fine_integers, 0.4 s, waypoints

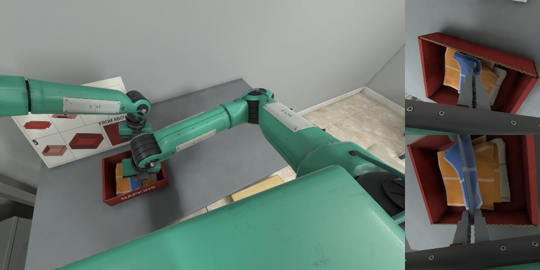R 422 122 959, 15 37 -92, 4 -93 -37, 7. L 548 125 958, -20 35 -92, 4 -93 -36, 3. Base. Head -19 53. Camera 127 -24 1518, 57 -20 -80, -32 -95 0
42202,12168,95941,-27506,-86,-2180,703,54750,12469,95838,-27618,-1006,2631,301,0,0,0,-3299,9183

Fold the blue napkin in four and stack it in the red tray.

42276,10094,91851,-26928,-30,-2153,477,54820,10460,91695,-27064,-966,2484,328,-3,-6,3,-3327,9185
